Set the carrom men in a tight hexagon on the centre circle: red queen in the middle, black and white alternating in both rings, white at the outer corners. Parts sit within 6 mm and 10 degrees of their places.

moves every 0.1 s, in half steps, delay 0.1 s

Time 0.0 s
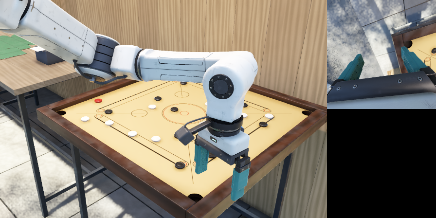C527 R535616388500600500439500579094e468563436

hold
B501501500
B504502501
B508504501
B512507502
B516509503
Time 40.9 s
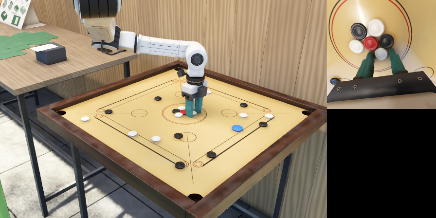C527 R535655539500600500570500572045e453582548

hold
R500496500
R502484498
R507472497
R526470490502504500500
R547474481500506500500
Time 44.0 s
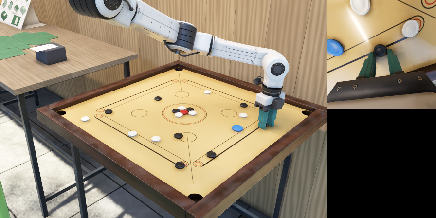C527 R599655516500600500586500551032e520576529

hold
hold
R494492501500502500500
R485478504500504500500
R464468509500506500500
R433466512500508500500
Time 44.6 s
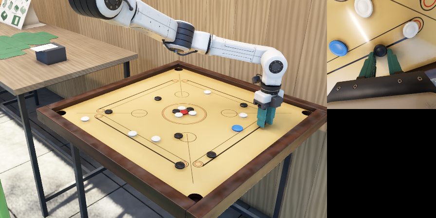C527 R597652517501600500587499550030e518576531

R410470518500510502500e418498558
R400478519500510502500e411498555
R398486519500510502500e406502546
R396492520500510502500e403504540
R396496520500510502500e402502533
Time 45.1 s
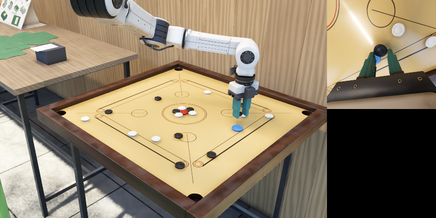C527 R573646522501600501591499542030e497576545

R398498521500510502500
R398500521498508502500
R398506521498508502500
R398510521500510500500
R398514519500510500500
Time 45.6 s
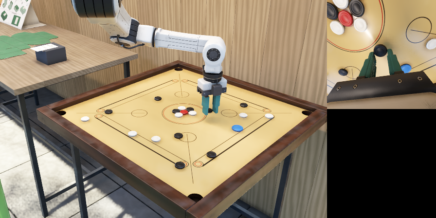C527 R546647527500600500594500534030e470577551

R412518517500510502500
R440522511500508502500e445492500
R467518507500506500500
hold
R498502502
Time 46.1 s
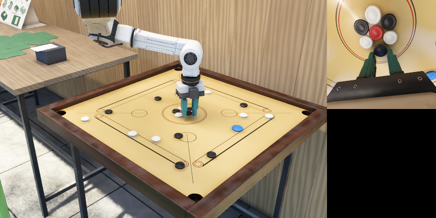C527 R529651530500600500596500527030e451575551

hold
hold
R500512502
R497522504500500500511
R497518504
R499508504500500500516
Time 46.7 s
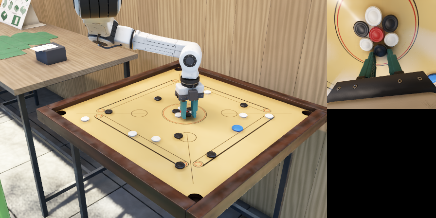C527 R529654531500600500596500527030e451576550

hold
hold
hold
R500498500
R500486498
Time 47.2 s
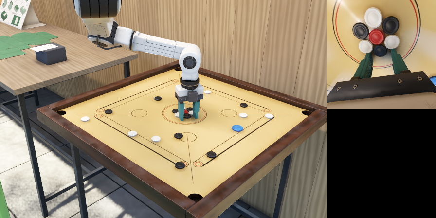C527 R529655531500600500596500527046e451577550

R501472492
R506468475500496500500
R511472453500494500500
R519480428500492500500
R522486412500490502500
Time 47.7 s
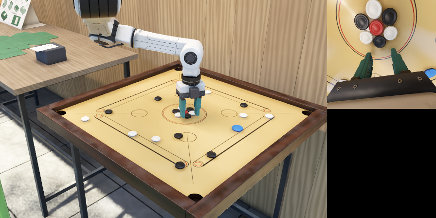C527 R530649526501600500596500529046e452576551

R525490403500488502500
R526492401500488500500
R526496401500488500500
R526498401500490500500
R526500401500490500500
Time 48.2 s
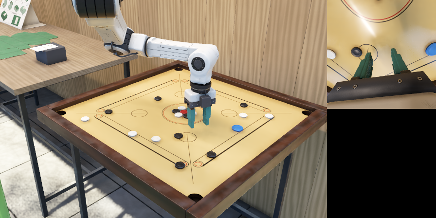C527 R537647501500600500592500539046e467585546

R524500400500490500500
R523504402500488500500
R525508407500488500500
R520514426500490500500
R512516451500492500500
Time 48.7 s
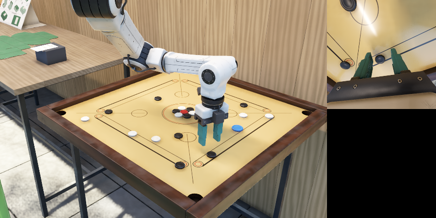C527 R543648476500600500588500548046e485595535

R505512479
R501504492
hold
hold
R500512500
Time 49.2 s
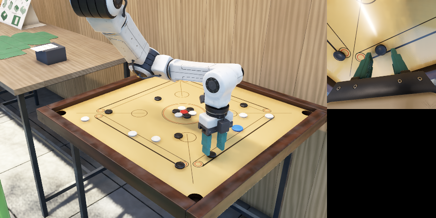C527 R545650469500600500586500551046e489599530

R500526500500500498485
R500526498
R500516500500500500500
hold
R500502500
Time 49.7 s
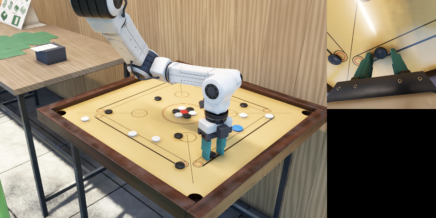C527 R545655469500600500586500551041e488600529

hold
R500500500500500500495
hold
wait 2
R499492504500498500500
R498478512500496500500
